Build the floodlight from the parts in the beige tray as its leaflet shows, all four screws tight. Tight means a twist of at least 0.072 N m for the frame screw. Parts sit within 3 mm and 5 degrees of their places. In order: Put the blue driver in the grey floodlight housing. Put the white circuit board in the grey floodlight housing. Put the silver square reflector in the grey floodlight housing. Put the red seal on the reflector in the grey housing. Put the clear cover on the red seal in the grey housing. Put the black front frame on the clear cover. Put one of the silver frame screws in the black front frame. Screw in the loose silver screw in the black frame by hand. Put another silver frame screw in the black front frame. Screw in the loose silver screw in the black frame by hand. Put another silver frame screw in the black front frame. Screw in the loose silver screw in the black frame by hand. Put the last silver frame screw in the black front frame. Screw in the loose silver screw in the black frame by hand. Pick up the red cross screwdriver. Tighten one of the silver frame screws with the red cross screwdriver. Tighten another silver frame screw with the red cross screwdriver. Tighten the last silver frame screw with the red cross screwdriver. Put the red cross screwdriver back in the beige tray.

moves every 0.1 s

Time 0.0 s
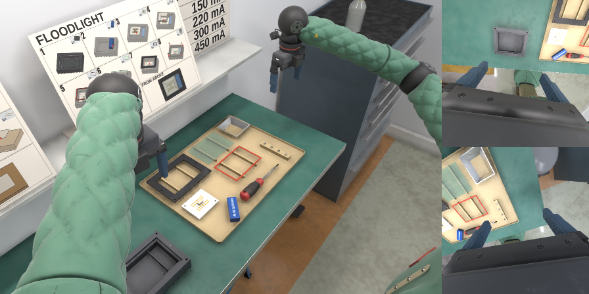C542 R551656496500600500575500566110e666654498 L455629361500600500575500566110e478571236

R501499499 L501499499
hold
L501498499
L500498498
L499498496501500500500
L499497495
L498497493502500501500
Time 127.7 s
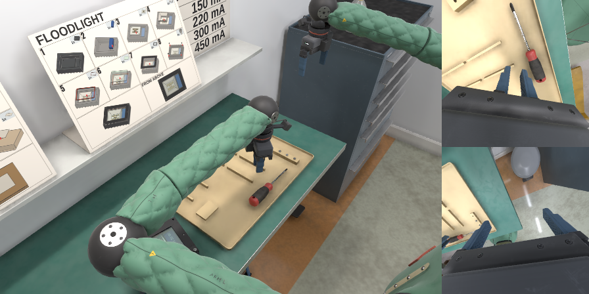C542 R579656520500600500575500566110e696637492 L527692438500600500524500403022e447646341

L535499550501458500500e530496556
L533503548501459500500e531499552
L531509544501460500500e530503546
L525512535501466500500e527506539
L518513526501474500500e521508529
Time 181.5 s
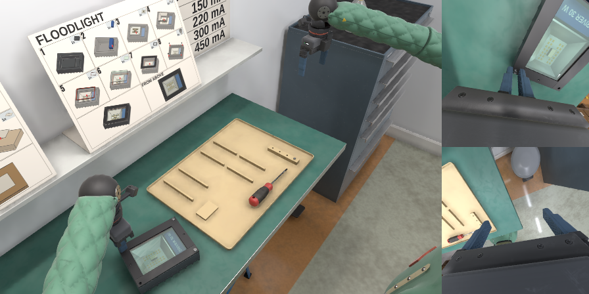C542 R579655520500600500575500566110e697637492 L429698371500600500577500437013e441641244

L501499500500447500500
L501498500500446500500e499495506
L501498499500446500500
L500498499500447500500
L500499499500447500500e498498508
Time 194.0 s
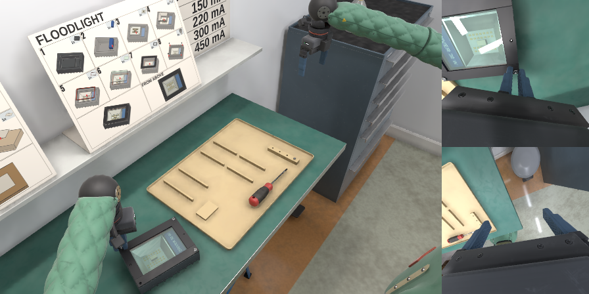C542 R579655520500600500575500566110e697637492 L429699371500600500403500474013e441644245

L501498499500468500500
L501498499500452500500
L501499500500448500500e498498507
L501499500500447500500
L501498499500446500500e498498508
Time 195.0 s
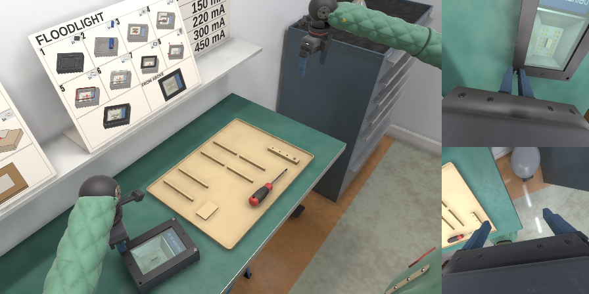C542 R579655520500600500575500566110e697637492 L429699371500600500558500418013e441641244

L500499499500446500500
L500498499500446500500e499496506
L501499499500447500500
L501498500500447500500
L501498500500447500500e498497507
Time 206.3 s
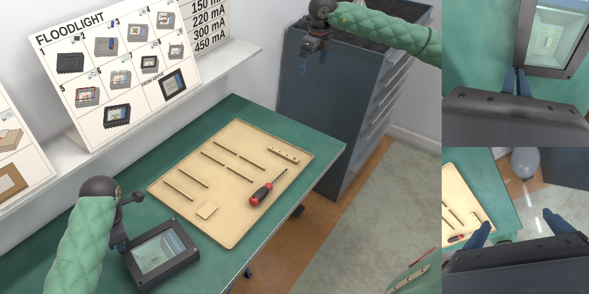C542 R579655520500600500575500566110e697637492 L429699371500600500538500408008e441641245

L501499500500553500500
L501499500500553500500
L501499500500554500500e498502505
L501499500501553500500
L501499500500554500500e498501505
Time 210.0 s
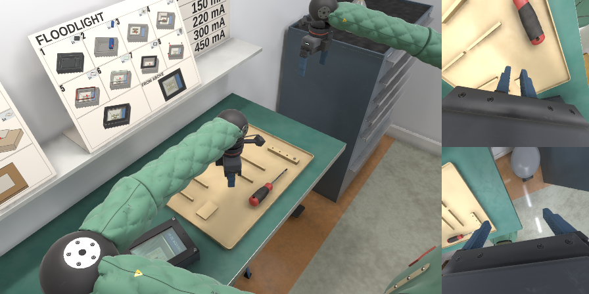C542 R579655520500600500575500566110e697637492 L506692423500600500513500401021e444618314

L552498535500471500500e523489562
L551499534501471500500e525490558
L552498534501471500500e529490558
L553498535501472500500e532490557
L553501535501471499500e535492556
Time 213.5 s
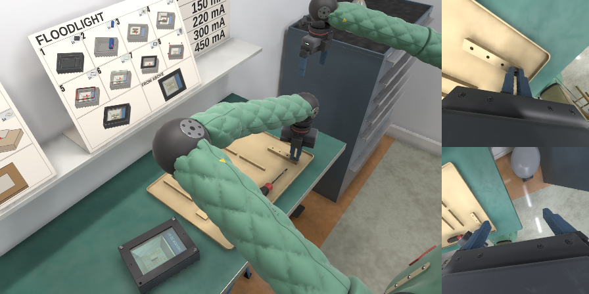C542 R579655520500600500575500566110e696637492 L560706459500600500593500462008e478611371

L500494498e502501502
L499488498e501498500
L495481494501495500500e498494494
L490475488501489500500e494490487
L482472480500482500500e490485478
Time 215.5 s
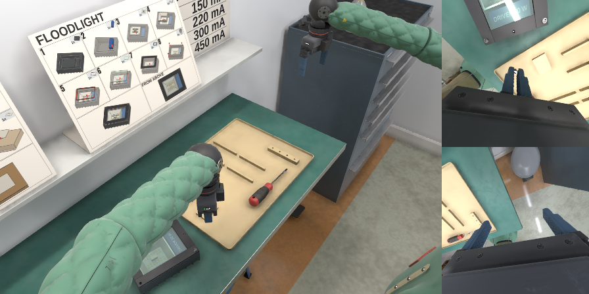C542 R579655520500600500575500566110e697637492 L484690384501600500486500599008e453592272

L453498453499464501500e500516446
L454499454499465501500e501519447
L453499453500465501500e503523448
L454499454500465501500e502531449
L459500459499469500500e496548455
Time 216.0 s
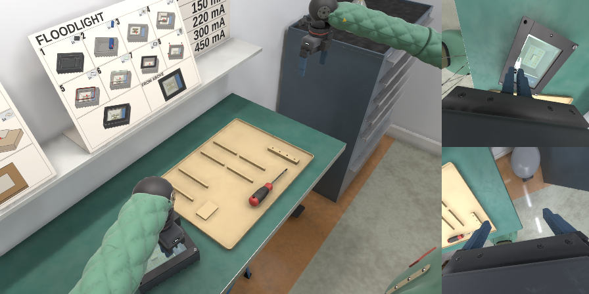C542 R579655520500600500575500566110e697637492 L459690360500600501427500569008e454606238

L463501463499472500500e493560461
L469503469499477501500e495555470
L476503475499482501500e497543482
L485501484499488501500e498525491
L492499491499493501500e498512498
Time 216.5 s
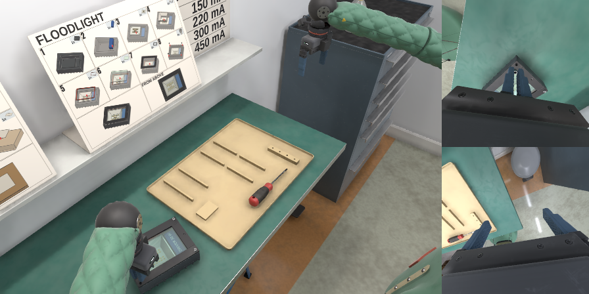C542 R579655520500600500575500566110e696637492 L446692346500600500408500539008e452633220

L497499496e498503502
L499499499500499500500
hold
hold
hold
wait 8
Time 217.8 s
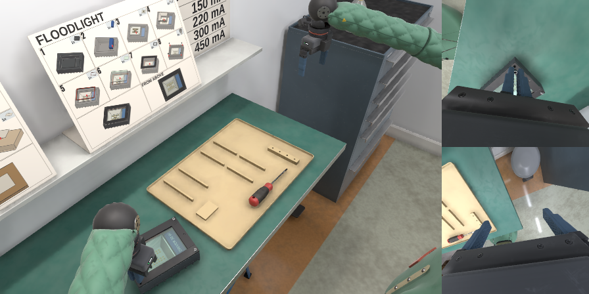C542 R579655520500600500575500566110e696637492 L445692346500600500407500538008e452635219

L503498500
hold
hold
hold
L502503500
L503508500
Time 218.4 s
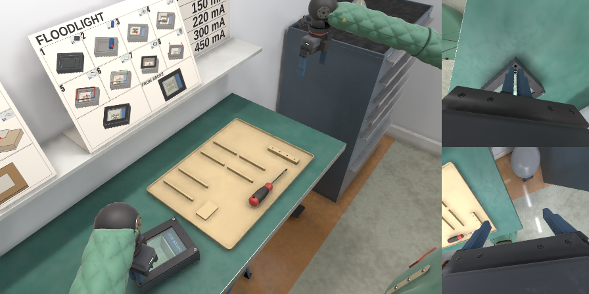C542 R579655520500600500575500566110e696637492 L445693346500600500407500538008e452635220

L502509500e496504506
L501508500e495508507
L501507500e496505505
L501505500e497501504
L501505499e497502505
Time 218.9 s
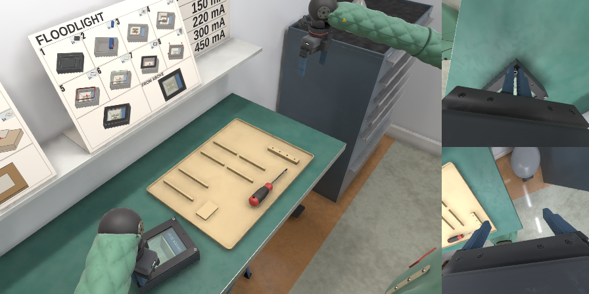C542 R579655520500600500575500566110e696637492 L446697346500600500407500538008e452639220

hold
hold
hold
hold
L501501499
L501497499e497502505
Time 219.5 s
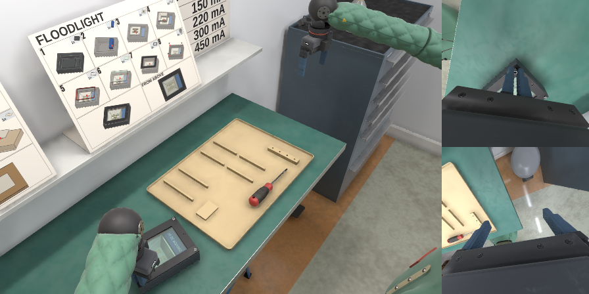C542 R579655520500600500575500566110e696637492 L446697346500600500407500538008e451639220

L500496499e497503505
Le497502505
L500499499
L500502499
L501504499
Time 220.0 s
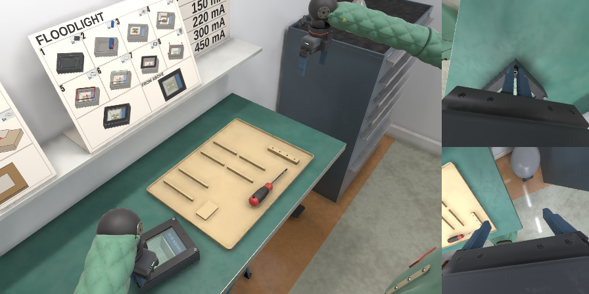C542 R579655520500600500575500566110e696637492 L445697346500600500407500538008e451642220

L501504500
hold
hold
hold
L501499499500523500500
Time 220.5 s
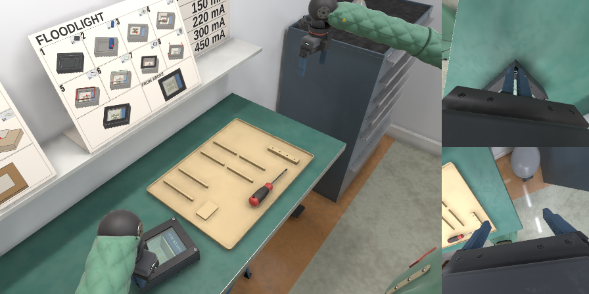C542 R579655520500600500575500566110e696637492 L445698346500600500409500542008e451642220

L501499500500547500500
L501499500500554500500
L501499500500556500500
L501499500501554500500e498498505
L501499500501555500500
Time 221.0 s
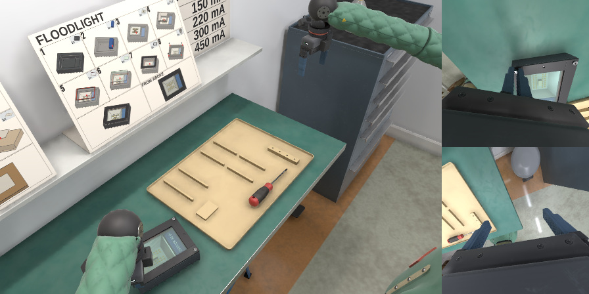C542 R579655520500600500575500566110e696637492 L445698346500600500490500599008e451644220

L501499500500554500500
L501499500500555500500e497498507
L501499500500556500500
L501499500500554500500e498496504
L501499500500554500500
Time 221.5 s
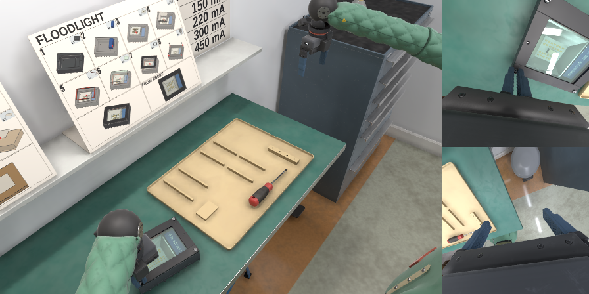C542 R579655520500600500575500566110e696637492 L445698346500600500581500558008e451644220

L501499500500555500500
L501499500500554500500e497498506
L501499500500554500500
L501499500501555500500
L501499500501555500500e498499505
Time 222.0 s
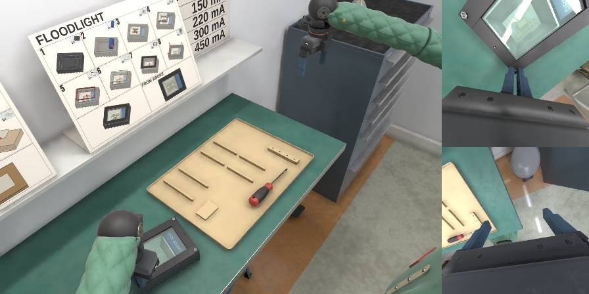C542 R579655520500600500575500566110e696637492 L445698346500600500592500460008e451645220

L501499500500555500500
L501499500500555500500
L501499500500554500500e498496504
L501499500500554500500
L501499500500555500500
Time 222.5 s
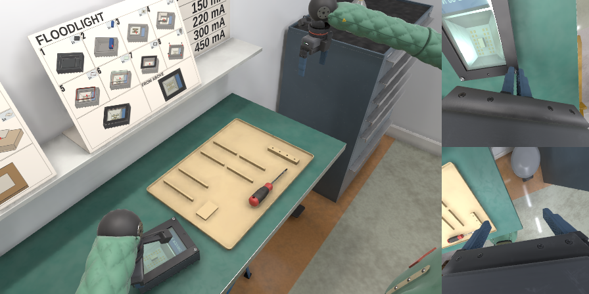C542 R579655520500600500575500566110e696638492 L445698346500600499510499401008e451645220

L501499500501554500500
L501499500501555500500e498498504
L501499500500554500500
L501499500500555500500
L501499500501555500500e498499505
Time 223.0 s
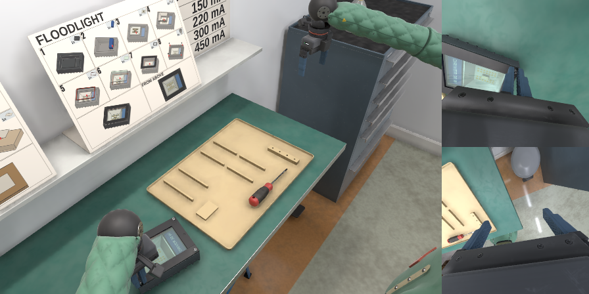C542 R579655520500600500575500566110e696637492 L445698346500600500419500442008e450646220

L501499500501554500505
L501499500500537500500
hold
L501498499500487500500
L501498499501462500500e499496503
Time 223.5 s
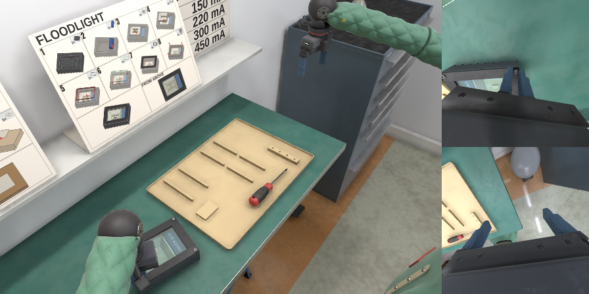C542 R579655520500600500575500566110e696637492 L445699346500600500407500464013e450646220

L501498499500450501500
L501498500500447501500
L501499500500446500500e498496504
L501499499500447500500
L501498500500447500500
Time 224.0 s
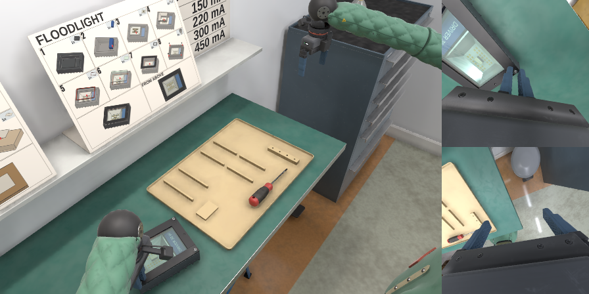C542 R579655520500600500575500566110e696638492 L445699346500600500481500402013e451645220

L501499500500447500500e497497506
L501498499500447500500
L501498499500446500500
L501499500500446500500e498494505
L501499500500447500500
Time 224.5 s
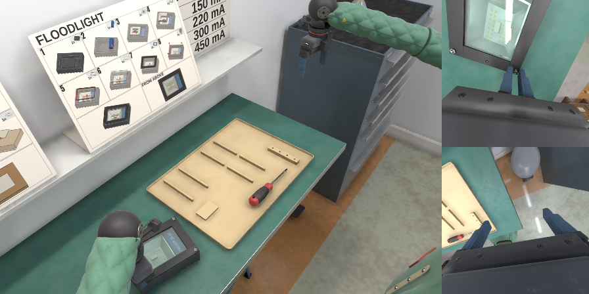C542 R579655520500600500575500566110e696637492 L445699346500600500573500432013e451645220

L501498500500446500500
L501499499500446500500
L501498499500446500500e498495505
L501498500500446500500
L501498500500446500500
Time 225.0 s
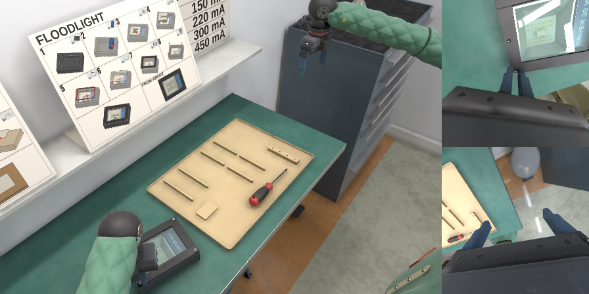C542 R579655520500600500575500566110e696637492 L445699346500600500596500527013e451644220

L501499499500446500500e498496505
L501498500500446500500
L501498500500446500500
L501499499500447500500
L501499499500446500500e498495505
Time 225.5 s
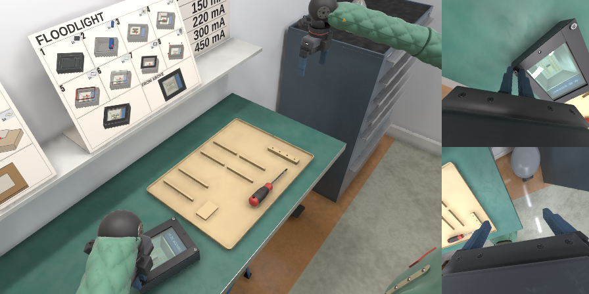C542 R579655520500600500575500566110e696637492 L445699346500600500526500596013e451645220

L501498500500447500500
L501498500500447500500
L501499499500447500500e498497505
L501499499500448500500
L501498500500446500500
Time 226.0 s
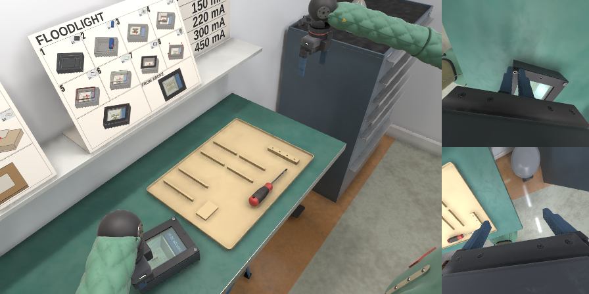C542 R579655520500600500575500566110e696637492 L445699346500600500432500573013e451644220

L501498500500446500500e498495504
L501498500500452501494
L501498499500471501500
L501499499
hold
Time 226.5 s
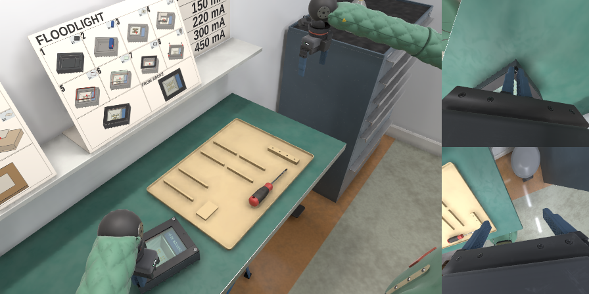C542 R579655520500600500575500566110e696637492 L445698346500600500403500526008e451643220

hold
hold
L501499499500523500500
L501499499500545500500e498496504
L501499499500552500500
L501499499500554500500
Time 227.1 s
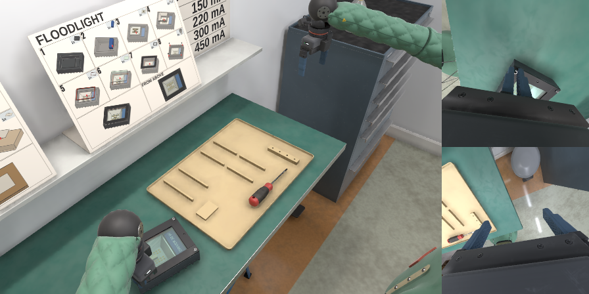C542 R579655520500600500575500566110e696637492 L445698346500600500431500572008e451643219

L501499499500553500500
L501499499500554500500e497498507
L501499499500553500500
L501499500500552500500e497497507
L501499500500554500500
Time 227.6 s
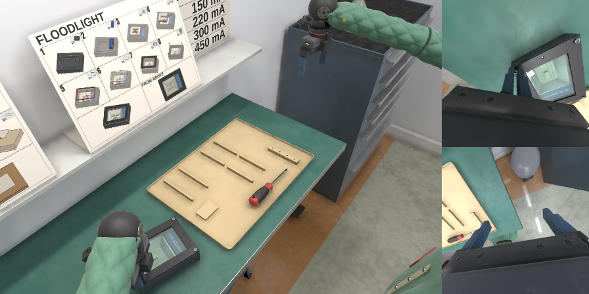C542 R579655520500600500575500566110e696637492 L445698346500600500525500597008e451644220

L501499500500554500500e497497507
L501499500500553500500
L501499500500553500500
L501499500500553500500e498496504
L501499500500553500500
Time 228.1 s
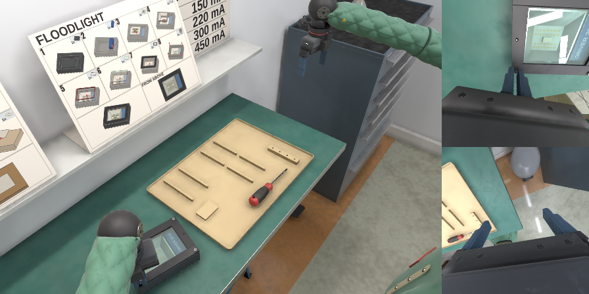C542 R579655520500600500575500566110e696637492 L445699346500600500596500529008e451644220

L501499500500553500500
L501499500501554500500e498498504
L501499500501553500500
L501499500500552500500
L501499500500554500500
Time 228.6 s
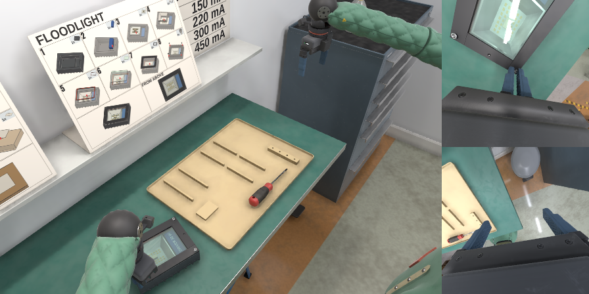C542 R579655520500600500575500566110e696637492 L445699346500600500575500434008e451645220

L501499500500553500500e498496504
L502499500500554500500
L502499500500553500500
L502499500501553500500e498499503
L502499500501554500500
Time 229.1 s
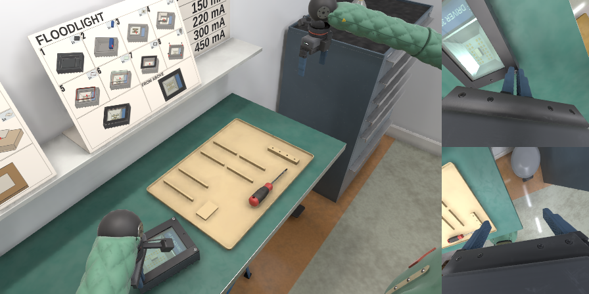C542 R578655520500600500575500566110e696637492 L445699346500600500483500401008e451645220

L502499499500554500500
L502499499500554500500e498498504
L502499500500554500500
L501499499500553500500
L501499499500543500505
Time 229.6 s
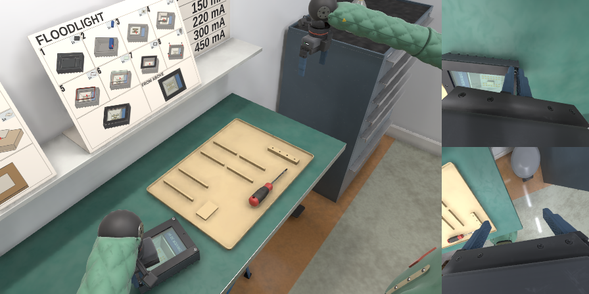C542 R579655520500600500575500566110e696637492 L445699346500600500407500463008e451646220

L501499499500522500500
hold
hold
L501499500499490500500e497494505
L501498500500469500500
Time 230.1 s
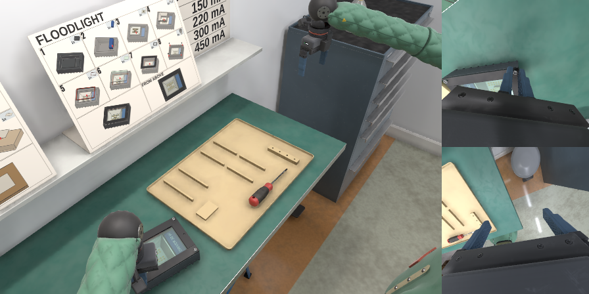C542 R579655520500600500575500566110e696637492 L445699346500600500403500476013e451646220

L501498500500452500500
L501499499500446500500e498495505
L501498500500447500500
L501498500500446500500
L501499499500448500500
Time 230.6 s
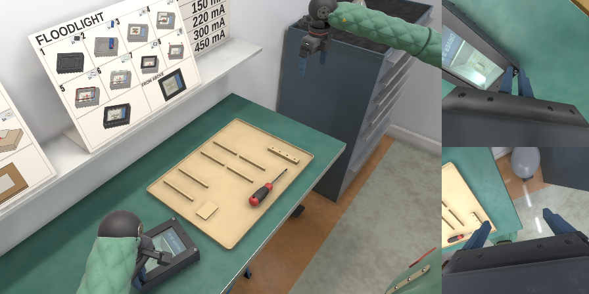C542 R579655520500600500575500566110e696637492 L445699346500600500465500406013e451645220

L501498499500447500500e498495505
L501499500500446500500
L501498500500446500500
L501499499500447500500
L501498500500448500500e498494505
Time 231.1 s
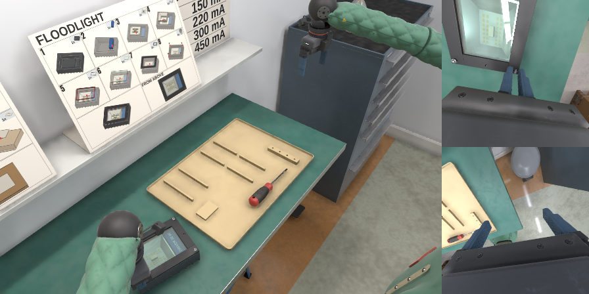C542 R579655520500600500575500566110e696637492 L445699346500600500561500421013e451646219

L501499500500446500500
L501498500500446500500
L501498499500447500500
L501498499500447500500e498495506
L501499500500447500500
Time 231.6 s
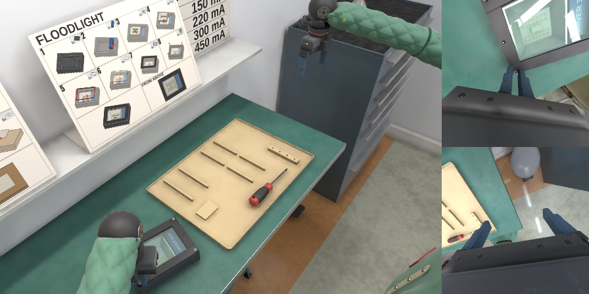C542 R579655520500600500575500566110e696637492 L445699346500600500599500511013e451645219

L501498500500447500500
L501499499500447500500e498496504
L501498499500446500500
L501498500500446500500
L501499500500447500500e497497507
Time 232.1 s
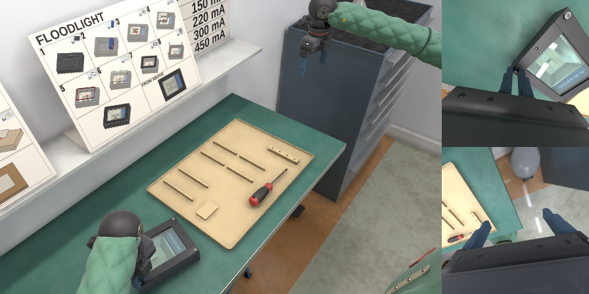C542 R579655520500600500575500566110e696637492 L445699346500600500541500591013e451644220

L501499500500448500500
L501498499500447500500e498495505
L501499499500446500500
L501498500500446500500
L501499499500446500500e498496505
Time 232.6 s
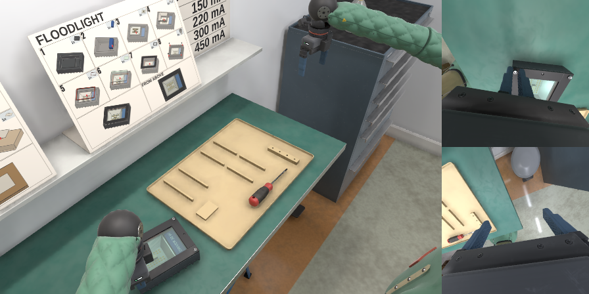C542 R579655520500600500575500566110e696637492 L445699346500600500445500583013e451644220

L501498499500446501500
L501498500500447501494
L501499500500466500500
L501498500500486500500
hold
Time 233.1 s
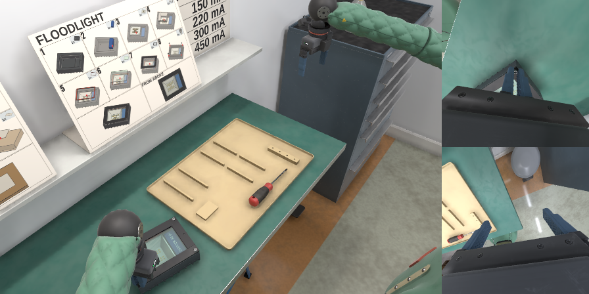C542 R579655520500600500575500566110e696637492 L445699346500600500403500526008e451644220

hold
hold
L501498499501523500500e499495504
L501498499501545500500
L501498499500553500500
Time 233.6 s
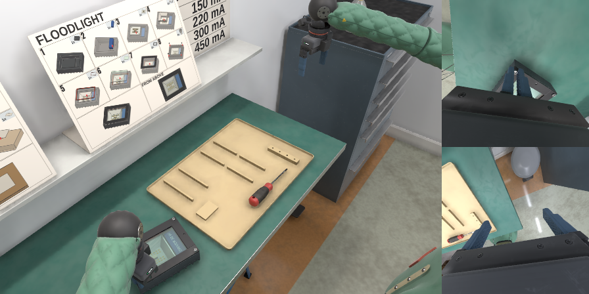C542 R579655520500600500575500566110e696637492 L445699346500600500424500564008e451643219

L501498499500554500500
L501498500500554500500e497497507
L501498500500554500500
L501498500500553500500e497496507
L501498500500553500500
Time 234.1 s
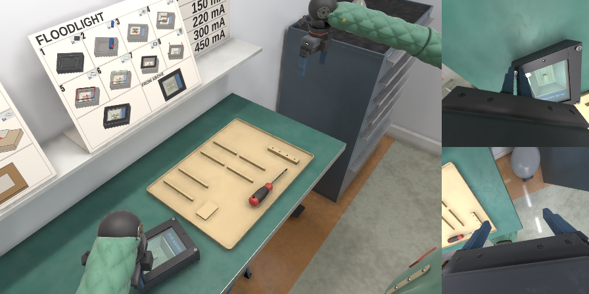C542 R579655520500600500575500566110e696637492 L445699346500600500515500599008e451644220

L501498500500554500500
L501498500500553500500e498496504
L501498500501553500500
L501498500501553500500
L501498500500553500500e497497505
